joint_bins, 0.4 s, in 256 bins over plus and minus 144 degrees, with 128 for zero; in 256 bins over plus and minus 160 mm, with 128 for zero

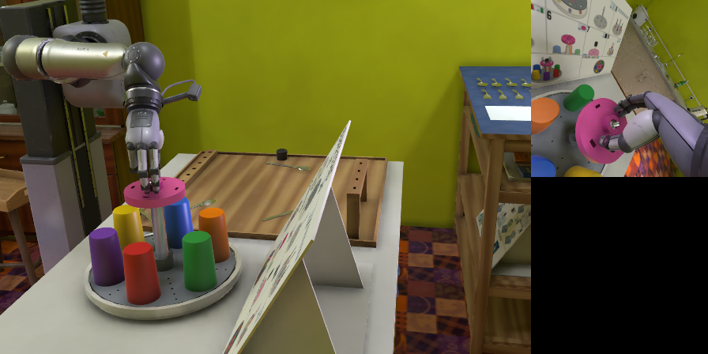R joints 148 75 29 72 -112 -74 68, 456 -603 986, 0 -2 -100, 27 -96 2, 45, tips 13 10 105, 20 68 105, 5 68 105, -9 34 55. Torso joints 724. Base. Camera 863 -1429 1336, -24 90 -37, 97 24 -4

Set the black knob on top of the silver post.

131 127 129 127 129 125 126 143 128 128 128 128 128 128 128 128 128 128 128 128 128 128 128 128
